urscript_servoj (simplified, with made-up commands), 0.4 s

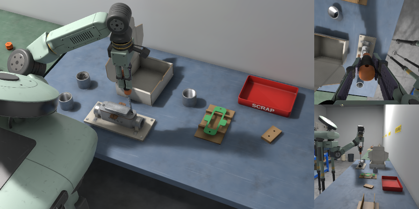R joints -52 112 52 107 54 115 8, 575 -56 242, 0 0 -100, -99 -17 0, 31. Torso joints 591. Base. Camera -346 -634 1249, 61 31 -72, 41 -91 -5
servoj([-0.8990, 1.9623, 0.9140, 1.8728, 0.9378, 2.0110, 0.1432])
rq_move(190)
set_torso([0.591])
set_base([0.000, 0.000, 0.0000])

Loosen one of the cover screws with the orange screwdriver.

servoj([-0.8949, 1.9576, 0.9121, 1.8685, 0.9456, 2.0188, 1.0801])
rq_move(255)
set_base([0.000, 0.000, -0.0001])
